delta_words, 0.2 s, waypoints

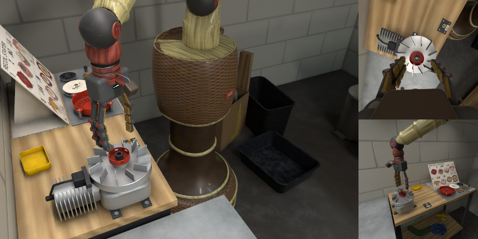R -161 520 665, 1 100 1, 64 -2 77, 77. Base. Camera 718, 0 58 81, 100 0 0

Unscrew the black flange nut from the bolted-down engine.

R left 5 down 10 cw 19 tipleft 1 close 36 B500500500
